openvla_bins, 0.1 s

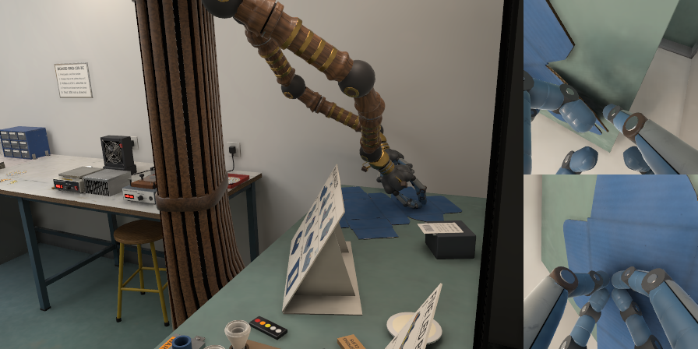R 605 104 1739, 71 67 20, -51 30 80, 11, tips 0 -16 179, 15 0 179, 1 15 178, -16 0 179. L 600 57 1940, 34 89 -32, -35 43 83, 15, tips 0 0 179, 34 0 132, 0 -35 132, -34 0 132. Base. Camera 629, -5 -96 -27

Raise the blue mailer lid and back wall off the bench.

128 128 128 128 128 128 40 128 128 128 128 128 128 128 129 128 128 128 128 129 128 127 128 128 128 19 128 128 128 128 128 128 128 128 128 128 128 128 128 128 128
